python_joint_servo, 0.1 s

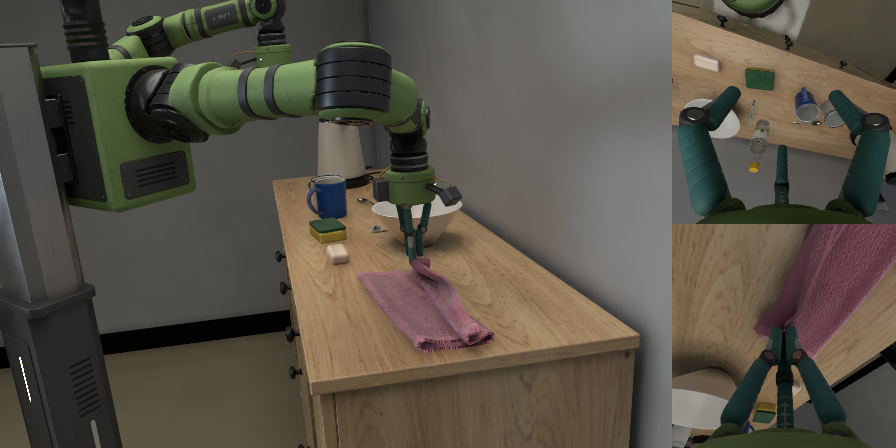R joints 45 96 -60 118 87 -75 -82, 331 -435 864, 0 0 -100, -96 -27 0, 6. L joints 114 9 -93 73 -67 98 -115, 487 -7 1090, 0 0 -100, 0 100 0, 102. Torso joints 692. Camera -516 -938 1197, 76 60 -27, 60 -80 -8
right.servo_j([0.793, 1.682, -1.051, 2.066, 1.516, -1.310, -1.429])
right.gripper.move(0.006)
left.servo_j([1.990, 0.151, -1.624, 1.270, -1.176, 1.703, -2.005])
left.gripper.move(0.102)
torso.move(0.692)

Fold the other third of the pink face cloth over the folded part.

right.servo_j([0.758, 1.696, -1.084, 2.226, 1.451, -1.261, -1.156])
left.servo_j([1.990, 0.150, -1.624, 1.269, -1.176, 1.703, -2.006])
